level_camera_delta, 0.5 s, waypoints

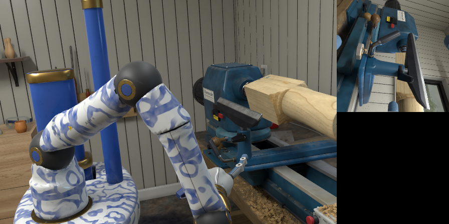R 103 364 863, 16 -9 98, 27 -95 -13, 142, tips 0 -82 147, 71 41 147, -71 41 147. Camera 1348, -2 23 97, 100 8 0

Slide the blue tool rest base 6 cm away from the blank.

R489501477500499500500t500500500i500500500m500500500
